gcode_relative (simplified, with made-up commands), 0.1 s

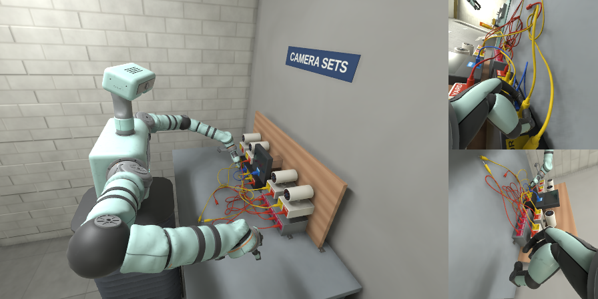R 420 -418 192, 44 -20 -88, 42 91 0, 12, tips 14 22 91, 14 56 91, 5 37 62. L 594 258 33, 41 2 -91, -5 100 0, 2, tips 15 -28 90, 15 -48 91, 6 -38 52. Base. Camera 175 -786 779, 25 84 -48, 96 -26 5

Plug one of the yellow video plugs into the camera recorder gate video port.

T1 G91 G1 X0.0 Y0.0 Z0.0 A0.0 B0.0 C0.0 S12.0
T2 G91 G1 X0.5 Y0.2 Z-0.2 A0.1 B-0.2 C-1.0 S0.1
